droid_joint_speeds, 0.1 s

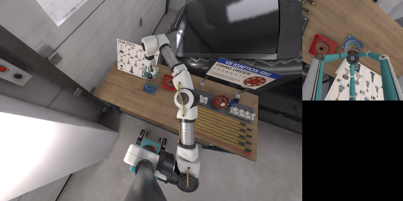R joints 128 -15 -121 36 -44 92 132, 622 203 224, 0 0 -100, -4 100 0, 35, tips 0 -24 198, 21 12 198, -21 11 198. Torso joints 230. Camera 168 19 926, 33 13 -93, 35 -94 0

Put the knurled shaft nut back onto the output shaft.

[0.11, -0.05, -0.32, 0.04, 0.35, -0.09, 1.59, 0.87, 0.000, -0.062, 0.011, 0.081, 0.039, 0.020, -0.080, 0.041, 0.020, -0.002]
